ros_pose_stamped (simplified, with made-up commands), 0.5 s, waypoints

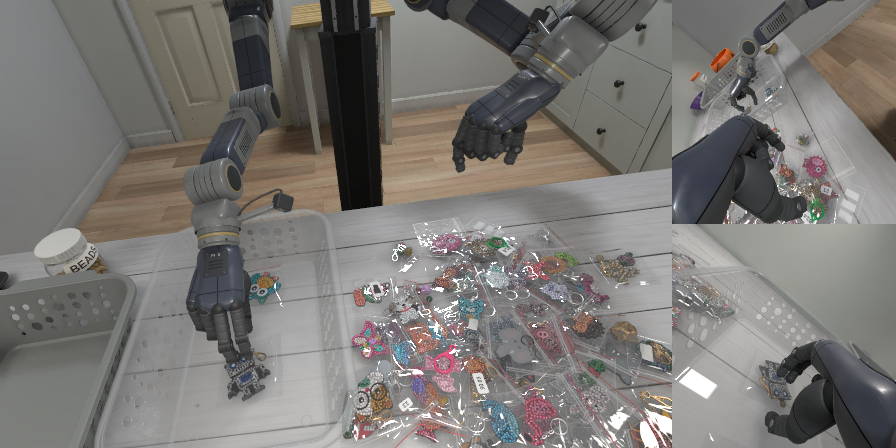R 795 -87 30, 30 7 -95, 93 21 31, 44, tips 15 17 124, 24 76 125, 6 77 125, -10 40 66, -21 39 59. L 554 270 167, 1 -2 -100, -24 97 -2, 42, tips 15 -8 124, 15 -85 126, 6 -44 75, -10 -40 66, -22 -39 59. Camera 1081 134 502, -74 -16 -65, -11 99 -11
right_pose: {position: {x: 0.7949, y: -0.0875, z: 0.0296}, orientation: {x: 0.615, y: 0.773, z: 0.123, w: 0.098}}
right_gripper: {position: 0.0440}
right_thumb: {thumb_x: 0.0147, thumb_y: 0.0175, thumb_z: 0.1242}
right_index: {index_x: 0.0236, index_y: 0.0763, index_z: 0.1252}
right_middle: {middle_x: 0.0061, middle_y: 0.0766, middle_z: 0.1252}
right_ring: {ring_x: -0.0100, ring_y: 0.0404, ring_z: 0.0663}
right_little: {little_x: -0.0210, little_y: 0.0388, little_z: 0.0591}
left_pose: {position: {x: 0.5538, y: 0.2703, z: 0.1673}, orientation: {x: -0.121, y: 0.993, z: -0.009, w: 0.002}}
left_gripper: {position: 0.0415}
left_thumb: {thumb_x: 0.0148, thumb_y: -0.0077, thumb_z: 0.1244}
left_index: {index_x: 0.0149, index_y: -0.0850, index_z: 0.1255}
left_middle: {middle_x: 0.0063, middle_y: -0.0436, middle_z: 0.0747}
left_ring: {ring_x: -0.0096, ring_y: -0.0401, ring_z: 0.0665}
left_little: {little_x: -0.0216, little_y: -0.0392, little_z: 0.0594}

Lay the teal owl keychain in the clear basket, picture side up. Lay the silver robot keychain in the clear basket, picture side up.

right_pose: {position: {x: 0.7822, y: -0.0901, z: 0.0326}, orientation: {x: 0.620, y: 0.780, z: 0.064, w: 0.051}}
right_gripper: {position: 0.0434}
right_thumb: {thumb_x: 0.0149, thumb_y: 0.0177, thumb_z: 0.1242}
right_index: {index_x: 0.0236, index_y: 0.0764, index_z: 0.1252}
right_middle: {middle_x: 0.0061, middle_y: 0.0763, middle_z: 0.1251}
right_ring: {ring_x: -0.0100, ring_y: 0.0406, ring_z: 0.0664}
right_little: {little_x: -0.0206, little_y: 0.0388, little_z: 0.0591}
left_pose: {position: {x: 0.5543, y: 0.2697, z: 0.1672}, orientation: {x: -0.122, y: 0.993, z: -0.009, w: 0.001}}
left_gripper: {position: 0.0419}
left_thumb: {thumb_x: 0.0148, thumb_y: -0.0078, thumb_z: 0.1244}
left_index: {index_x: 0.0149, index_y: -0.0844, index_z: 0.1255}
left_middle: {middle_x: 0.0058, middle_y: -0.0436, middle_z: 0.0745}
left_ring: {ring_x: -0.0097, ring_y: -0.0405, ring_z: 0.0663}
left_little: {little_x: -0.0213, little_y: -0.0385, little_z: 0.0595}
